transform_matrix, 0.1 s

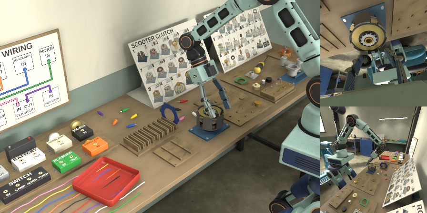R 397 32 937, -55 10 -83, -17 -99 -1, 79. Base. Camera -227 1211 1778, 52 -67 -53, -80 -60 -2
matrix: 0.818 -0.172 -0.549 0.397 -0.139 -0.985 0.101 0.032 -0.558 -0.007 -0.830 0.937; gripper: 0.079
base: 0.000 0.000 0.000

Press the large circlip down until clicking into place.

matrix: 0.818 -0.172 -0.548 0.397 -0.139 -0.985 0.101 0.032 -0.558 -0.007 -0.830 0.937; gripper: 0.084
